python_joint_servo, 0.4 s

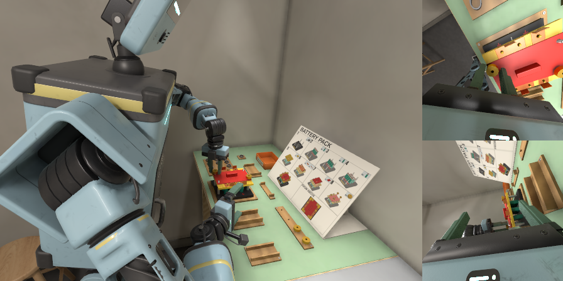R joints 50 32 -99 115 -68 -41 14, 328 62 129, 61 79 0, 1 -1 -100, 110. L joints 72 76 -89 136 -115 76 124, 271 316 99, 0 0 -100, 87 -49 0, 32. Torso joints 501. Base. Camera 183 -563 633, 7 91 -40, 100 -8 0
right.servo_j([0.865, 0.554, -1.728, 2.015, -1.179, -0.719, 0.239])
right.gripper.move(0.110)
left.servo_j([1.254, 1.330, -1.548, 2.381, -2.013, 1.334, 2.157])
left.gripper.move(0.032)
torso.move(0.501)
base.move(0.000, 0.000, 0.000)

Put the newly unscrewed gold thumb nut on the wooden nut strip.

left.servo_j([1.317, 1.331, -1.618, 2.383, -2.012, 1.318, 1.286])
